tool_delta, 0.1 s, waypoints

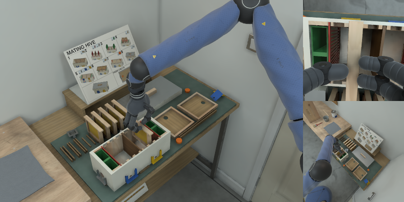R -56 983 937, 4 100 0, -73 3 -68, 13, tips 0 -19 158, 15 16 160, -15 16 160. Base. Camera 1189, -1 66 75, 100 1 0

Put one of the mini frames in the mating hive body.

R500501542500502500487t500504498i500497498m500497498 B500500500
